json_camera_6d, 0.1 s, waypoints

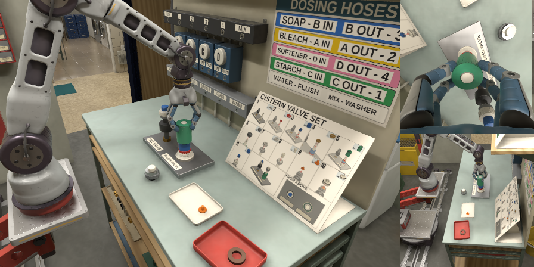R -60 -31 993, 0 87 49, -98 11 -19, 38, tips 19 -27 146, 18 27 146, -18 27 146, -18 -28 146. Camera 621, 0 -87 -49
{"arm": {"position": [-0.060, -0.031, 0.993], "rotation": [0.214, 0.475, -0.854, -0.977, 0.107, -0.185], "gripper": 0.038, "thumb": [0.019, -0.027, 0.146], "index": [0.018, 0.027, 0.146], "middle": [-0.018, 0.027, 0.146], "ring": [-0.018, -0.028, 0.146]}}

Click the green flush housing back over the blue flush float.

{"arm": {"position": [-0.060, -0.022, 0.999], "rotation": [0.214, 0.475, -0.854, -0.977, 0.107, -0.185], "gripper": 0.023, "thumb": [0.019, -0.010, 0.141], "index": [0.018, 0.003, 0.138], "middle": [-0.018, 0.003, 0.137], "ring": [-0.018, -0.003, 0.138]}}
